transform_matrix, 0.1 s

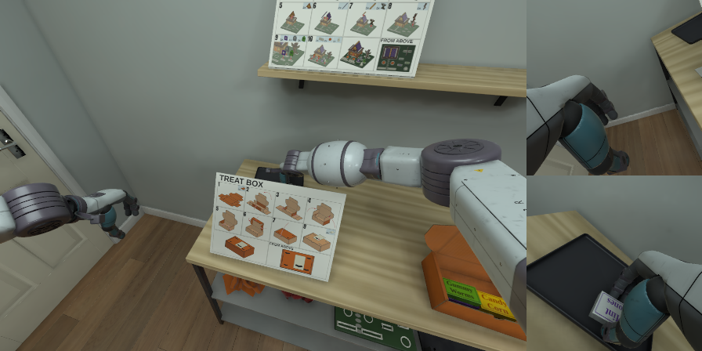R 854 -113 24, 0 0 -100, 100 -5 0, 40, tips 21 25 153, 30 85 155, 6 86 154. L 531 424 177, 6 0 -100, -100 0 -6, 60, tips 21 -18 153, 30 -98 154, 6 -98 154. Base. Camera 128 -1 706, 76 -1 -65, -1 -100 0
right matrix: 0.052 0.999 0.004 0.854 0.999 -0.052 -0.003 -0.113 -0.002 0.004 -1.000 0.024; gripper: 0.040; thumb: 0.021 0.025 0.153; index: 0.030 0.085 0.155; middle: 0.006 0.086 0.154
left matrix: 0.002 -0.998 0.063 0.531 -1.000 -0.002 0.003 0.424 -0.002 -0.063 -0.998 0.177; gripper: 0.060; thumb: 0.021 -0.018 0.153; index: 0.030 -0.098 0.154; middle: 0.006 -0.098 0.154
base: 0.000 0.000 0.000

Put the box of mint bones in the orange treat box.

right matrix: 0.053 0.999 0.006 0.855 0.999 -0.053 -0.005 -0.114 -0.004 0.006 -1.000 0.030; gripper: 0.025; thumb: 0.022 0.036 0.151; index: 0.029 0.079 0.154; middle: 0.006 0.082 0.153
left matrix: 0.002 -0.998 0.063 0.532 -1.000 -0.002 0.003 0.424 -0.003 -0.063 -0.998 0.177; gripper: 0.061; thumb: 0.022 -0.017 0.153; index: 0.030 -0.099 0.154
